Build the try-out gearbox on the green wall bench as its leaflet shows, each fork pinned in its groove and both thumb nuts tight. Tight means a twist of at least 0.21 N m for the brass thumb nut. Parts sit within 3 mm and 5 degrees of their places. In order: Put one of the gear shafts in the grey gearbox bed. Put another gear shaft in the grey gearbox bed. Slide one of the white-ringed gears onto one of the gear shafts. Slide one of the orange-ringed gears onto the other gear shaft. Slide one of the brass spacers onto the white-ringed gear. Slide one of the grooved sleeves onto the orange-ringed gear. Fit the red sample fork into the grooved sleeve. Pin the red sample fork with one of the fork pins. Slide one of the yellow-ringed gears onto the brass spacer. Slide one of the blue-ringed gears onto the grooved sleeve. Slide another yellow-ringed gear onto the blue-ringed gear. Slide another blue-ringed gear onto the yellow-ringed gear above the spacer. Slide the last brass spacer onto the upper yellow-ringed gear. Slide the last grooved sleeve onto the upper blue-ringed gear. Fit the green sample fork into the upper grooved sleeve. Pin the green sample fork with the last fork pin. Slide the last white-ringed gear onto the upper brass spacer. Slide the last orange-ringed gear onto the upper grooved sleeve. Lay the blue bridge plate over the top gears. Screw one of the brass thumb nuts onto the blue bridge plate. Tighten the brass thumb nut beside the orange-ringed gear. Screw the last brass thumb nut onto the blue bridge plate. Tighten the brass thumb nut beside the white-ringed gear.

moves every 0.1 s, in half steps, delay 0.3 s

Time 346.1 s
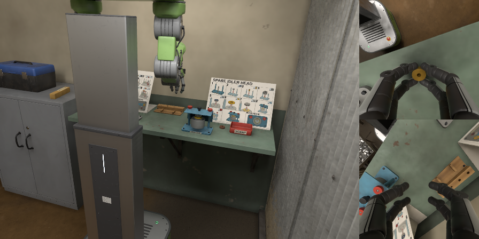C522 R501604636500600500454500589039t518472646i518528646m482527646r482473646e493566563 L361650635500600500420500560002t519509645i518491645m482492644r482508645e392583565

L530430519m500507498r500491497
L548424535t499495499i500509497m500508497r500490496
L560424545t499495498i500510496m500510496r500488495
L566428551t499494497i500511495m500510495r500488494
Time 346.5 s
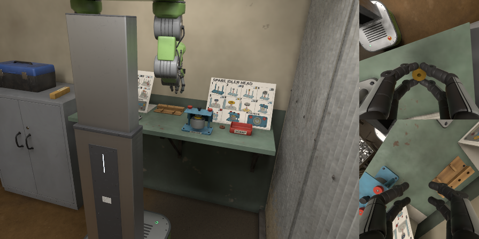C522 R501604636500600500454500589039t518472646i518528646m482527646r482473646e493566563 L364640638500600500420500560001t519508645i518491645m482492645r482508645e392581566

L568428550
L574430544
L581436535t500495498
L591446518
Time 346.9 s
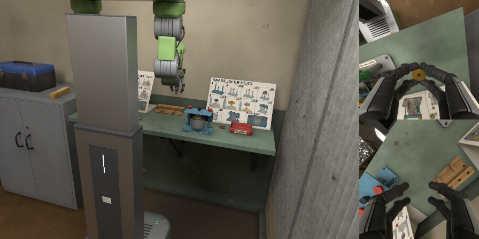C522 R501604636500600500454500589039t518472646i518528646m482527646r482473646e493566563 L378624648499600500420499560000t519508644i518492645m482493644r482507645e392577574

L597456501
L601474482e520486496
L603488468e518490484
Re500500502 L602496458e517490476
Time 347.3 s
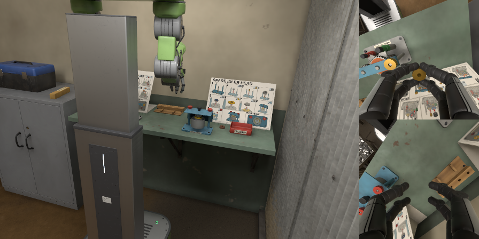C522 R501604636500600500454500589039t518472646i518528646m482527646r482473646e493566563 L397612653499600500420499560000t519508645i518492645m482493644r482507645e395572579

L599500452e513496476
L597502453e514504482
L595502455e515508488
L586504458e513506494
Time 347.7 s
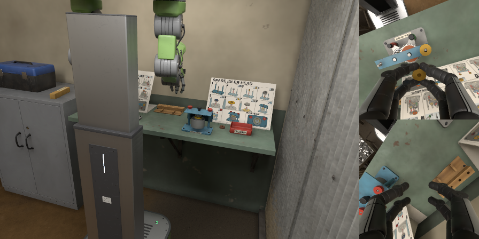C522 R501604636500600500454500589039t518472646i518528646m482527646r482473646e493566563 L416611646499600500420499560000t519508645i518492645m482493644r482507645e398571575

L569506466
L540510479
L515514490
L504512498
